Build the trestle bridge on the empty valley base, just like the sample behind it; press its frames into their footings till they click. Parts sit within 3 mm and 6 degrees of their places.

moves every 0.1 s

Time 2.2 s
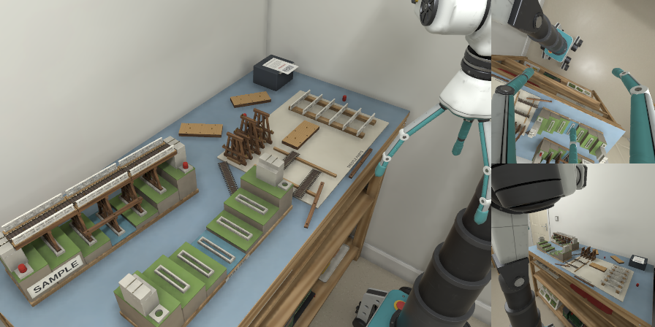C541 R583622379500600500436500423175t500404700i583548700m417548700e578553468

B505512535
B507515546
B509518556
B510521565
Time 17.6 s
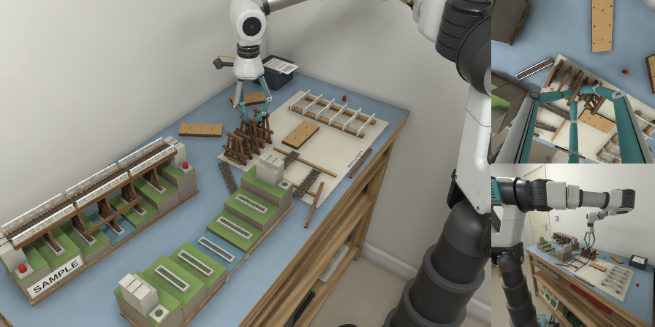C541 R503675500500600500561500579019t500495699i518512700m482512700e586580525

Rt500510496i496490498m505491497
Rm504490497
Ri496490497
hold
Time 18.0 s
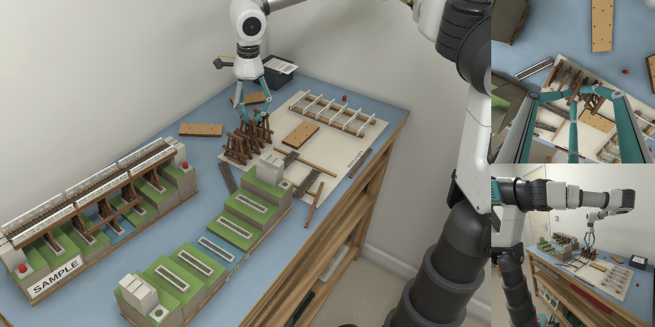C541 R503675500500600500561500579018t500495699i518511699m483511699e586580525

hold
R502493499
R502487499
R501476499
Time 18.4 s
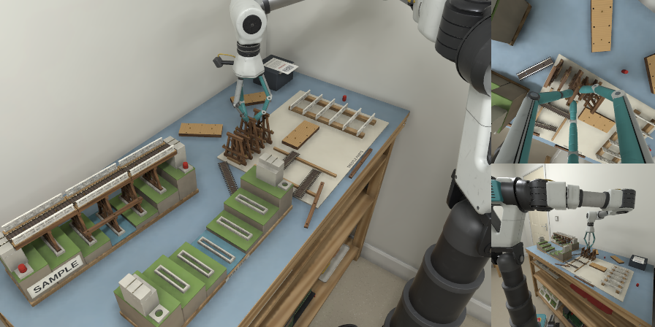C541 R503673500500600500561500579018t500494699i518510699m483511699e586580525

R501467499
R501456498
R501449496
R500442488
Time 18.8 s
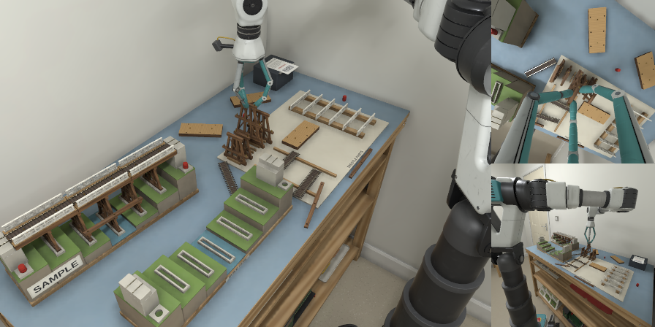C541 R503660499499600500561501579018t500494699i518510699m483510699e588579525

R497440477
R494449460
R491462445
R490474434
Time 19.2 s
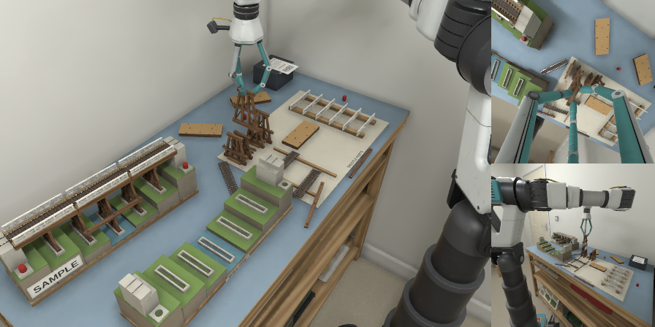C541 R501645487499600500561500579018t500494699i518510699m483510699e583577524

R489481429e457494486
R489484427e454493484
R489487426500500499500e452492481
R489493426e450494478
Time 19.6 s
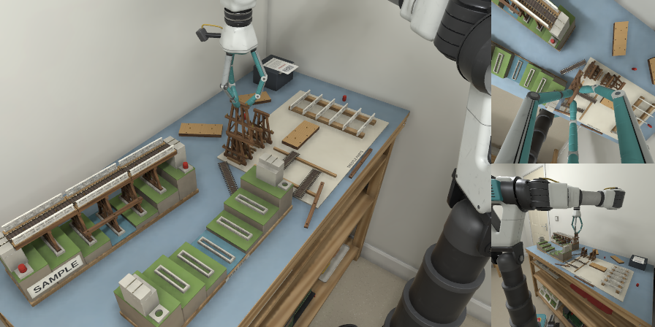C541 R497640464500600500561500579018t500494699i518510699m483510699e568575520

R489500426e450496475
R489510428
R490520430
R490528432
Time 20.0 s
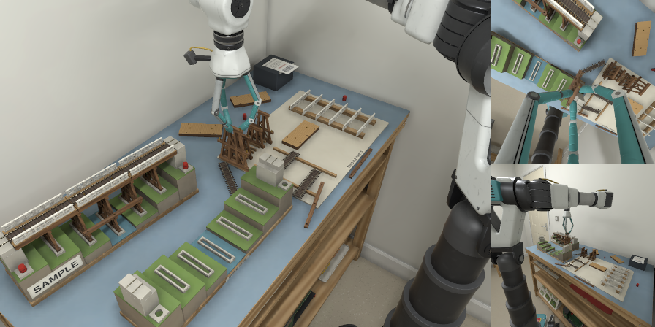C541 R493644442501600500561499579018t500494699i518510699m483510699e551574510

R490531434
R490533435
R491533436e460510462
R491532439
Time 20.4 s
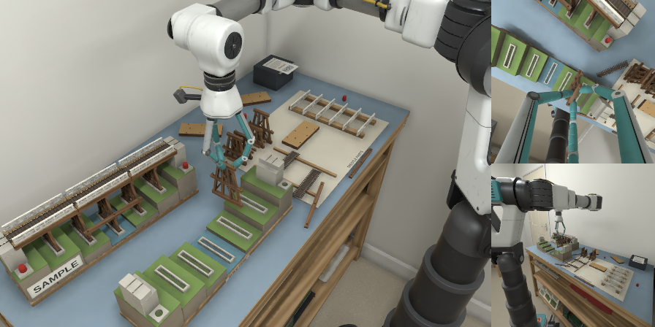C541 R489655422501600500561499579018t500494699i518510699m483510699e536578498

R493529445
R494526454
R496524464
R497520476
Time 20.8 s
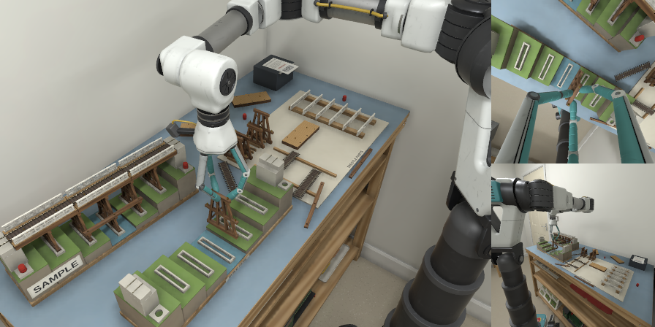C541 R486663407501600500561499579018t500494699i518510699m483510699e526581487

R499516486
R500510494
R501505498
hold
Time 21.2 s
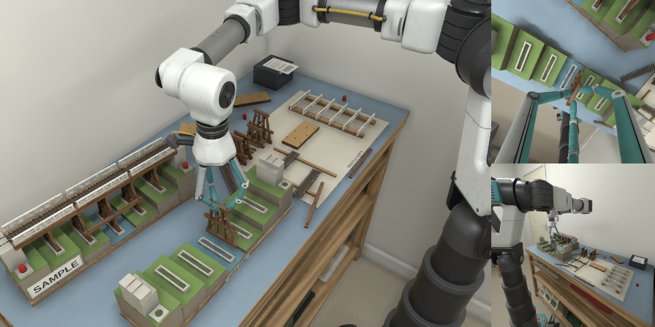C541 R486667405501600500561500579018t500494699i518510699m483510699e524583484

hold
R501499499500500501500
hold
hold
hold
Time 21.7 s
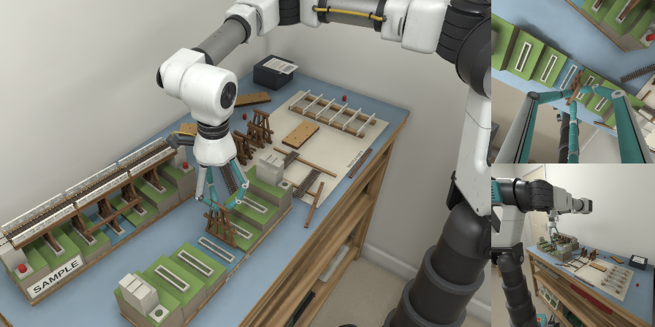C541 R486667405500600500561500579018t500494699i518510699m483510699e525584484

R498501493
R495502488
R493503485
R493503486
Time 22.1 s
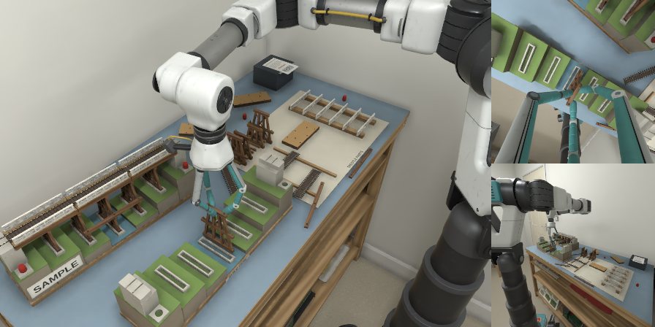C541 R484668402500600500561500579018t500494699i518510699m483510699e523584482

R496502491
hold
R500499497
hold
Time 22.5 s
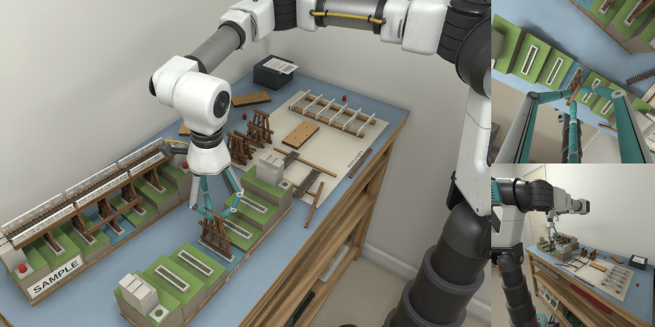C541 R483669401500600500561500579018t500494699i518510699m483510699e522585480

hold
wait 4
R501500499
R501501500
R501502500
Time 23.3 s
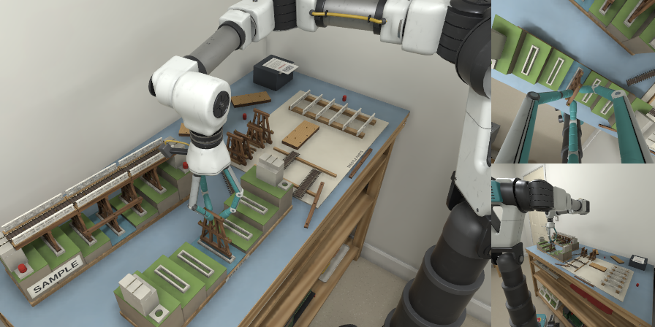C541 R483669401500600500561500579018t500494699i518510699m483510699e522585480

R501502500
R501502499
R501502499
R501503499
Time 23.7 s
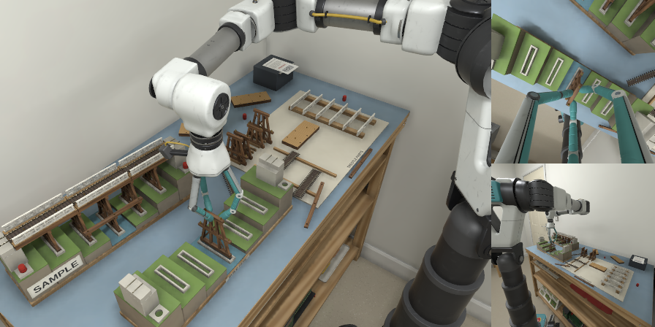C541 R483670401500600500561500579018t500494699i518510699m483510699e522585480

R502505499
R502506499
R502506499
R501505499
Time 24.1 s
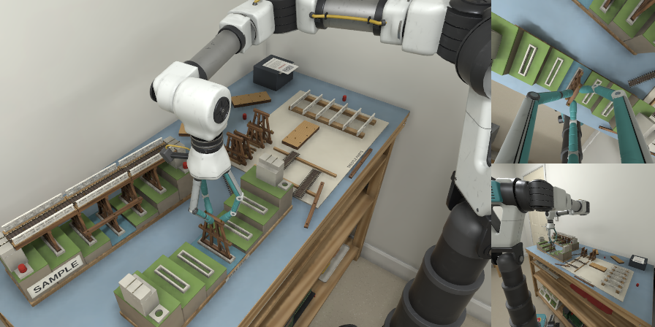C541 R483672401500600500561500579018t500494699i517510699m483510699e522586479

hold
hold
R501499499
hold
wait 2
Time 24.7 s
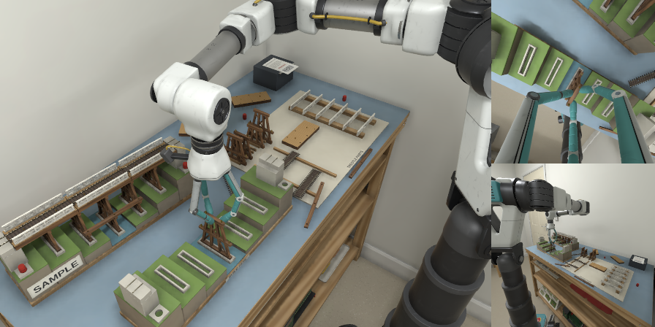C541 R483672401500600500561500579018t500495699i517510699m483511699e522586479

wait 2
Rt500496500i505503500m495503500
Rt500497499
Rt500497499i504502499
Rt500496500i505503500m495503500
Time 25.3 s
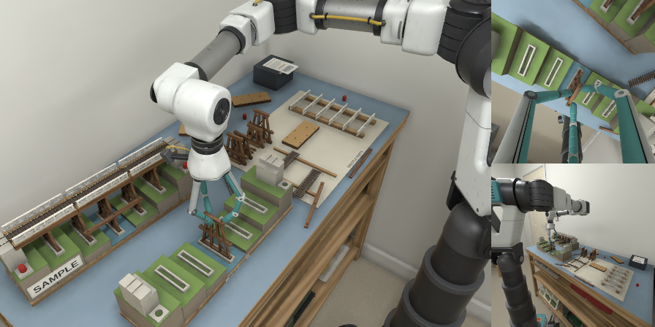C541 R483672401500600500561500579027t500491698i522513698m478514699e522586479

Rt500493501i503502500m497501500
Rt500493502i502501501
Rt500496501
hold
hold
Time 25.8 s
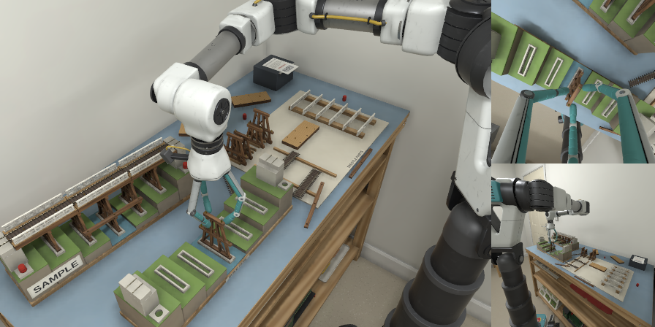C541 R483672401500600500561500579036t500484699i524514699m475514699e522586479

R501491499
R502483502
R504477511
R508478524i501500500
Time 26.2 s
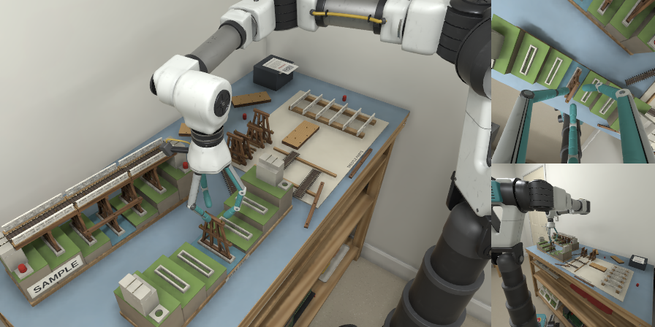C541 R483668403500600500561500579036t500484699i524514699m475514699e522585481

R512484540
R516491553
R518497563
R520500569
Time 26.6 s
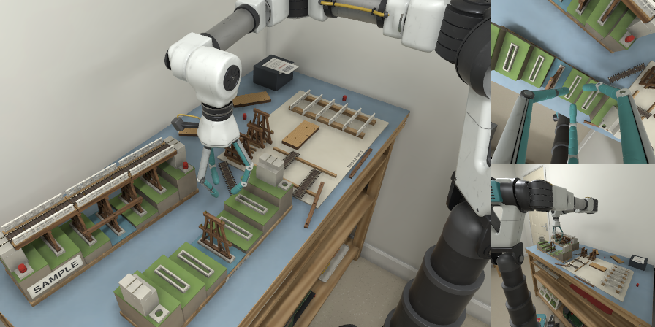C541 R488665419500600500561501579037t500484699i525514699m475514699e531583493

R521501571
R521502572
R520502571
R520502571
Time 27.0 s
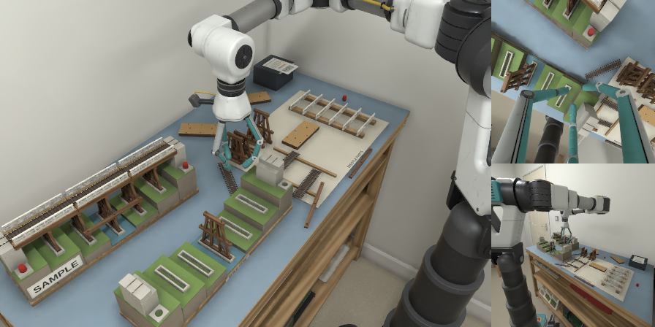C541 R494666442500600500561501579037t500484699i525514699m475514699e548583509

R520501571
R521501571
R521502571
R521502572
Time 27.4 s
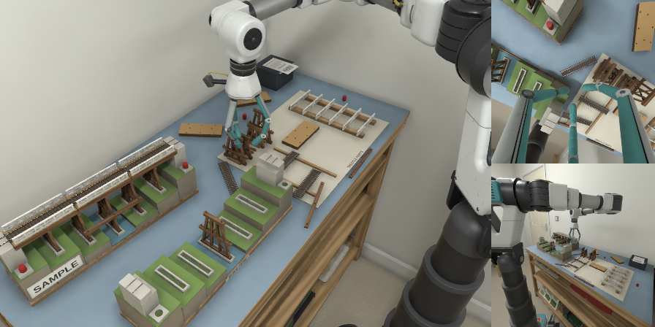C541 R500667465500600500561501579037t500484699i525514699m475514699e567582519

R521502572
R521501572500500500500
R521501571
R520501570
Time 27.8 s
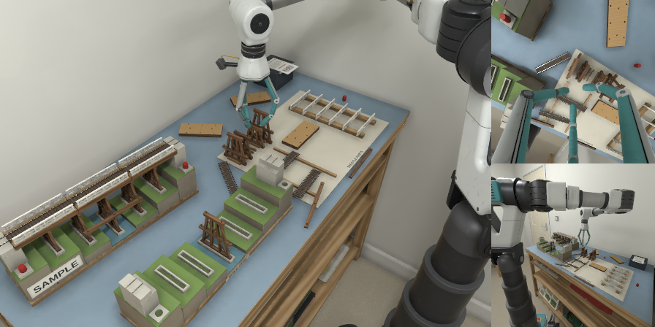C541 R507668488500600499561501579037t500484699i525514699m475514699e585580525

R519502566
R517503561
R515504552
R513505542
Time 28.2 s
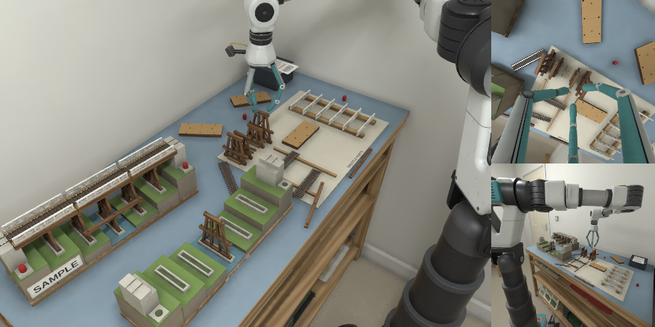C541 R512669508500600499561501579037t500484699i525514699m475514699e597579526

R509508528
R505509515
R503508506
hold
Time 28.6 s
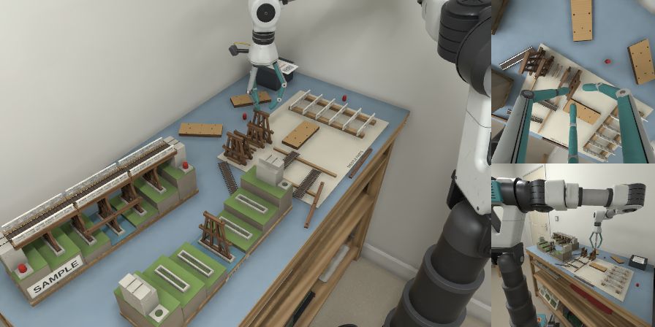C541 R513673513500600499561501579037t500484699i525514699m475514699e599578526

hold
Re499505499
R501499498
hold
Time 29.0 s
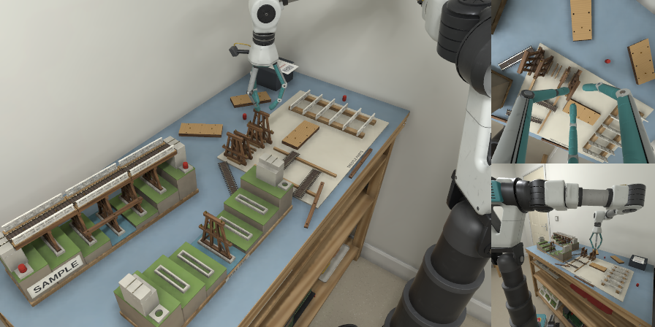C541 R513673513500600499561501579037t500484699i525514699m475514699e600578527

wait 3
R501499498
R500501497500498500500
R500504497
R500506497
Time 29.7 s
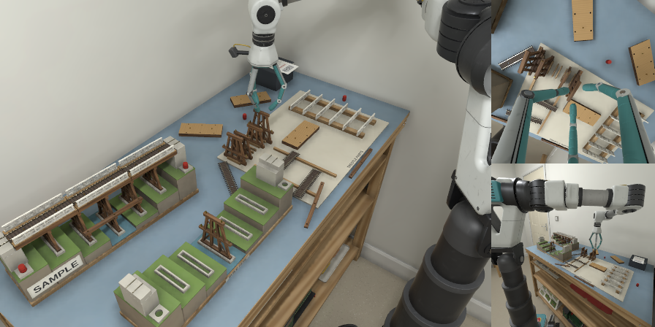C541 R513674513500600499560501580037t500484699i525514699m475514699e599579526

R501506498
R502506499501500500500
R502506499
R501506499
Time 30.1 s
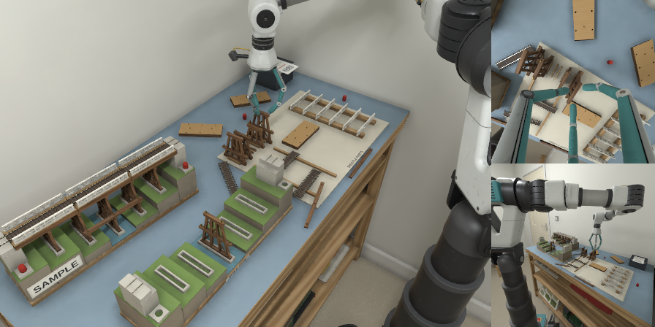C541 R513676513500600500560500580037t500484699i525514699m475514699e598579526

R501506499
R501505499
hold
hold
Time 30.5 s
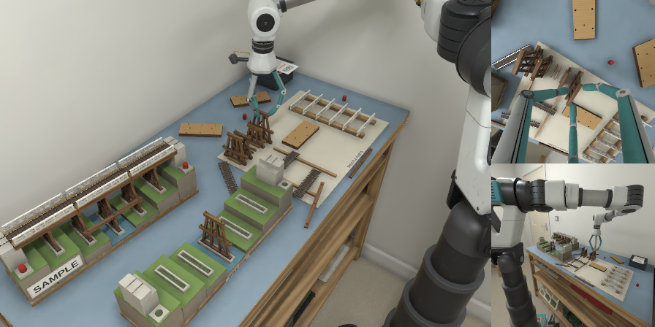C541 R513678513500600500560500580037t500484699i525514699m475514699e598579526

hold
Rt500503500i496498500m504498500
Rt500505500i495497500m505497500
Rt500505500i495497500
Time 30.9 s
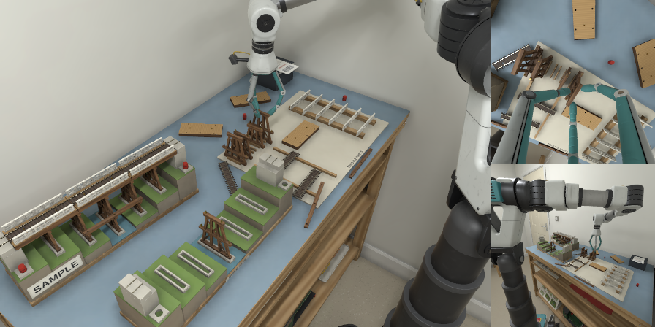C541 R513678513500600500560500580028t500488699i521512699m479512699e598579526

Rt500506499i495497500m504497500
Rt500506499
Rt500506499
Rt500506499i498499500m502499500
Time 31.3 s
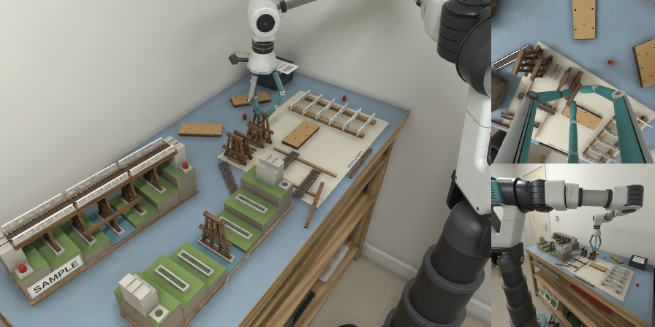C541 R513678513500600500560500580021t500493699i518511700m482511699e598579526

Rt500506499i498498500m503498500
Rt500507498i497496499m504496500
Rt500508498i496494499m504495500
Rt500509497i496493499m503494500
Rt500510496i496492498m502493498
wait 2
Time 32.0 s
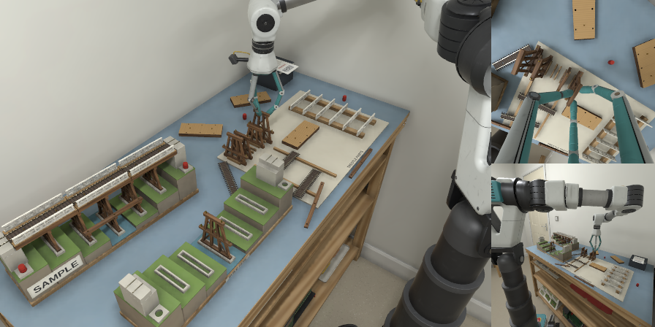C541 R513678513500600500560500580018t500495699i517511700m483511700e598579526

R501493499
R501486499
R501475499
R501465498
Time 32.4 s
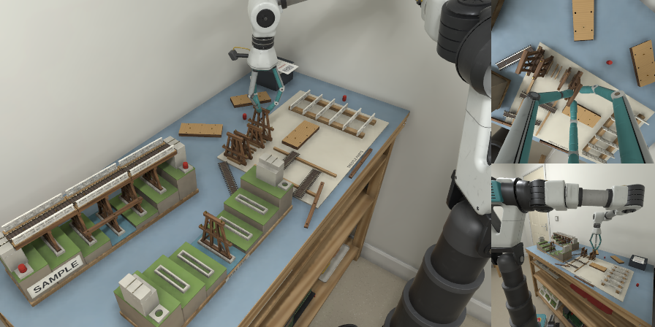C541 R513674513500600500560500580018t500495699i517511700m483511700e598579526

R501455496e507500501
R500446492e505500501
R498444478e498501501
R495446462
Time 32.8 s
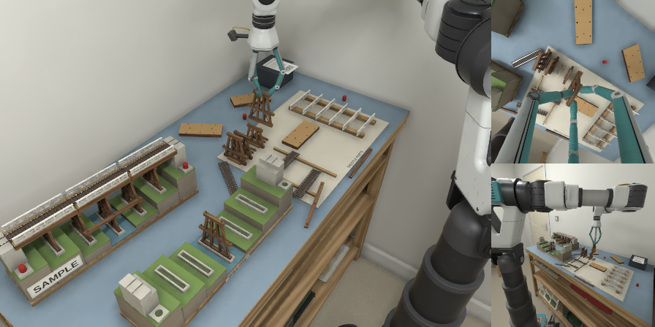C541 R513658510500600500560500580018t500495699i517511700m483511700e600578527

R492454446
R490462436
R490467431
R490470429
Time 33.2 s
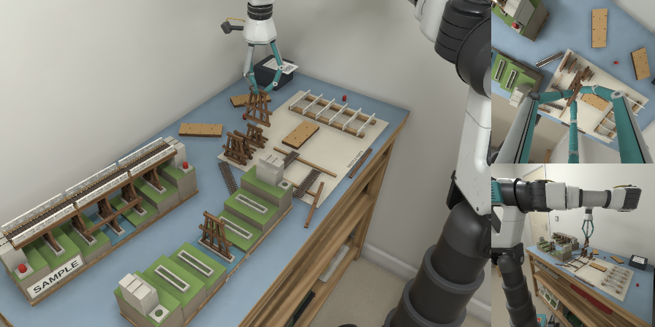C541 R509646490500600500560500580018t500495699i517511700m483511700e592578526

R490471428
R490472428
R490473428
R490477427
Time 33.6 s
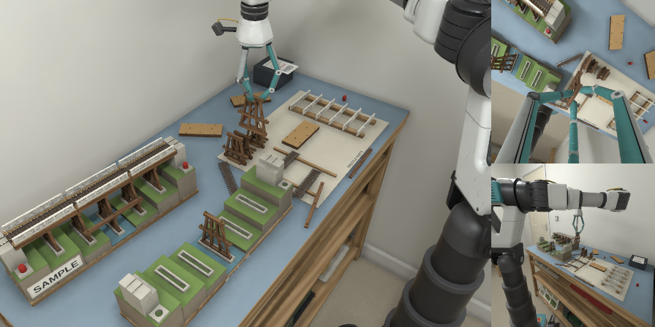C541 R505638468500600501560500580018t500495699i517511700m483511700e576578522

R490488427
R490502427
R490519430499501500500
R491532434e455497475
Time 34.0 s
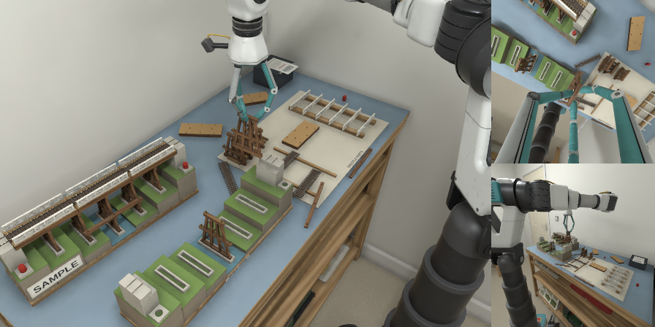C541 R501639445500600501560499580018t500495699i517511700m483511700e557579514

R492541438e459498473
R492544441
R493545445
R494544452
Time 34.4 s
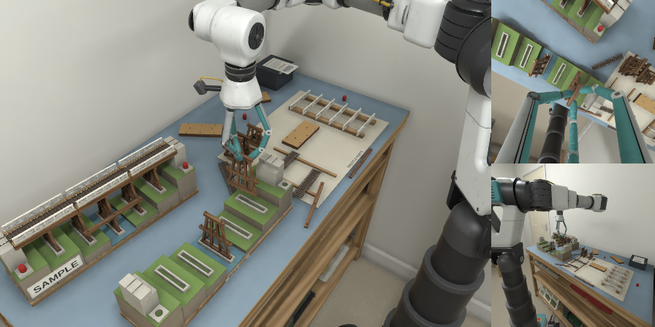C541 R498653427501600500560499580018t500495699i517511700m483511700e543579505

R496540463
R498536475
R500529486
R501522493
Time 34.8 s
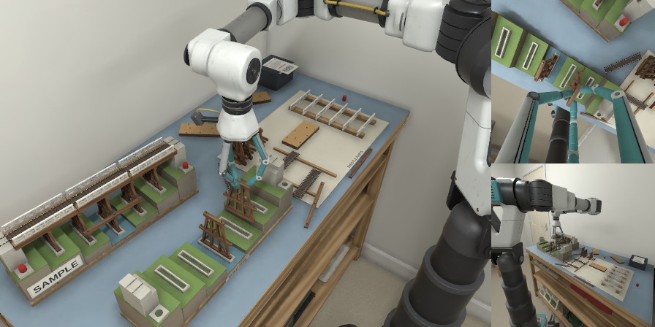C541 R497665419500600500560500580018t500495699i517511700m483511700e536585498

R501514497500500500500
hold
hold
hold
hold
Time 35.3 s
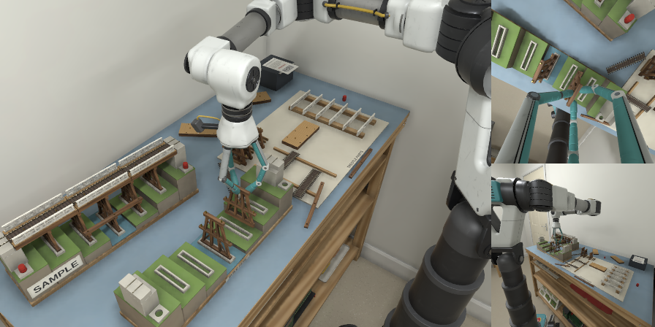C541 R497667419501600500560500580018t500495699i517511700m483511700e536586498

hold
R500500497
R499501495501500500500
R497502494
R497502493502500500500
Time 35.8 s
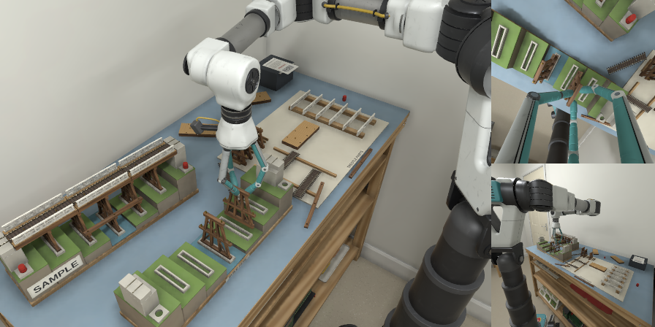C541 R496668418501600500560499580018t500495699i517511700m483511700e535586497

R497502493
R497501493
R497501493501500500500
R497502493
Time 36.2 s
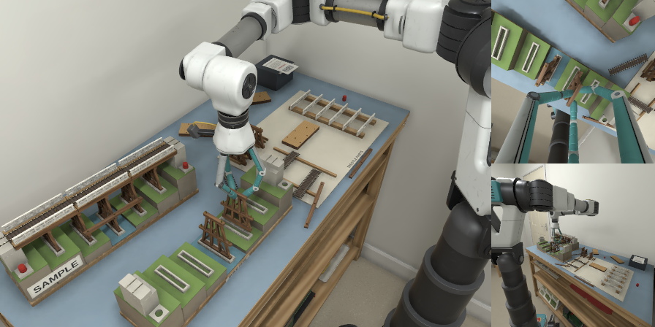C541 R495669416501600502560498580018t500495699i517511700m483511700e533587494

R497502493502501500500
R497502494
R498502495
R499502497
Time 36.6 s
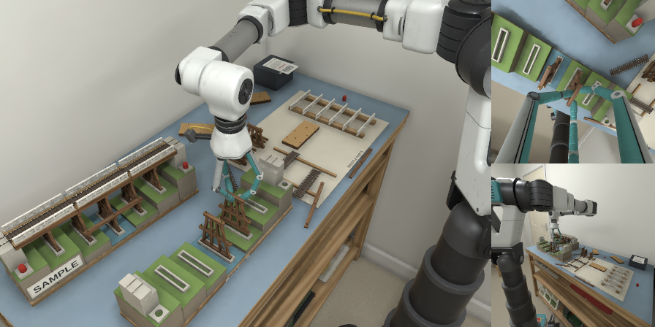C541 R494670415501600503561497579018t500495699i517511700m483511700e531587492

R501503499
R501503499
R501504499
R501505499
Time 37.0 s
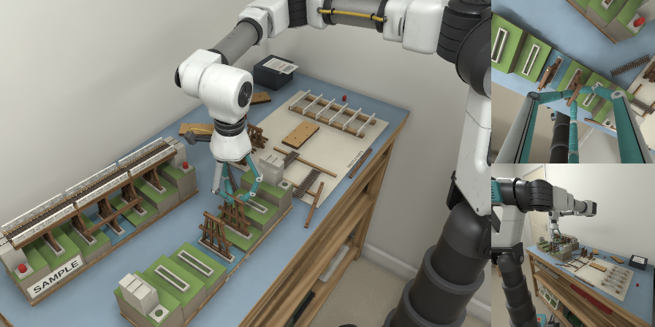C541 R494671415501600503561497579018t500495699i517511700m483511700e530588491

R501506499
R501505499
hold
hold
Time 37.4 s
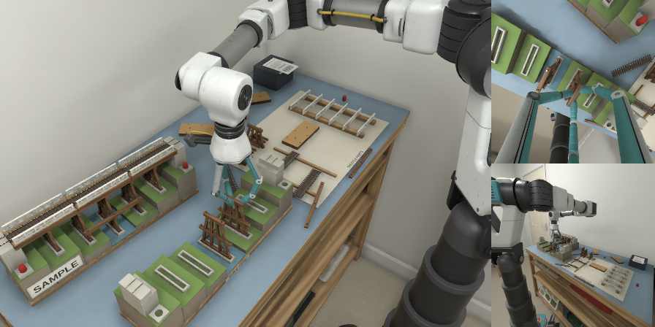C541 R493673415501600503561497579018t500495698i517511700m483511700e530589491

R501499499
hold
Rt500504499i501498500m499498500
Rt500507498i501497500m499497500
Ri501496500m499495500
Rt500509497i501494499m499493499
Rt500497499i506499499m493499499
Rm494499499
Rt500497499i506500499m494500499
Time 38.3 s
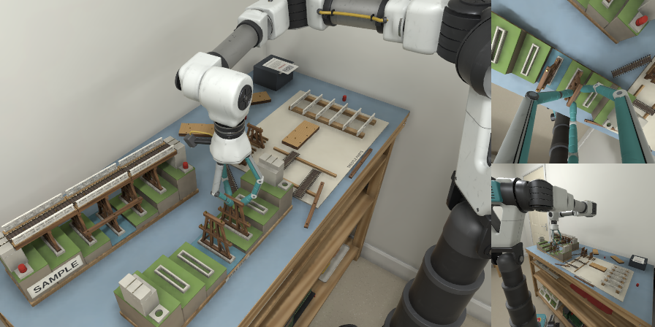C541 R494673415501600503561497579025t500493698i522512699m478512699e530589491

Rt500495500i506503500m494503500
Rt500493501i505506501m495506501
Rt500492502i502506502m498506502
Rt500496502i499501501m501501501
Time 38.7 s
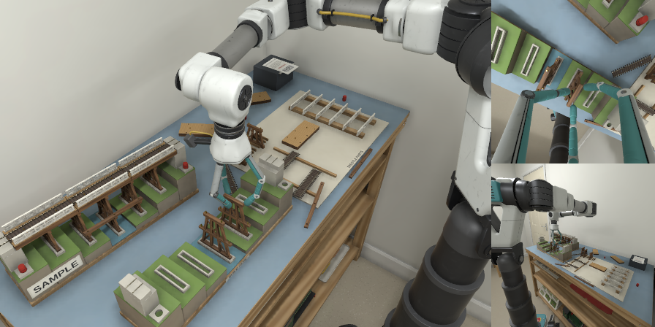C541 R493673415501600503561497579040t500485699i527517700m473517700e530589491

Rt500499501i498498500m502498500
Ri498497499m502497499
hold
hold
R502491499m500499500
